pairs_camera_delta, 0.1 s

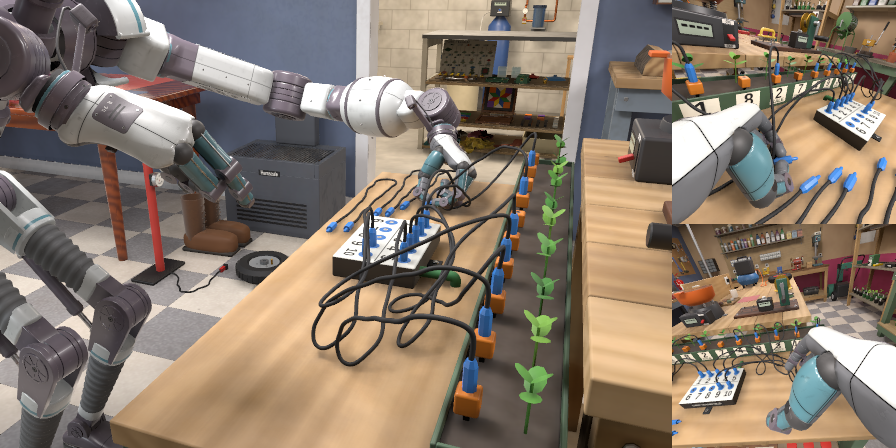R -147 -43 694, 39 52 76, 81 20 -56, 50, tips 21 9 154, 21 106 155, 9 55 93. L 192 -34 1184, -47 87 -14, -69 -26 68, 0, tips 24 -43 133, 27 -69 136, 8 -54 85. Base. Camera 409, 0 -93 -37

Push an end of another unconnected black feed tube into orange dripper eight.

R: position x=+0 y=+0 z=+0 grip=-1 thumb thumb_x=+1 thumb_y=+0 thumb_z=+0 middle middle_x=+0 middle_y=+0 middle_z=-1 | L: position x=+0 y=-10 z=-4 rotation rx=+0.0 ry=+0.0 rz=+0.1 grip=+1 thumb thumb_x=+1 thumb_y=-5 thumb_z=-2 index index_x=+1 index_y=+6 index_z=-3 middle middle_x=+0 middle_y=+0 middle_z=-4 | base forward=+0 left=+0 turn_left=+0.0
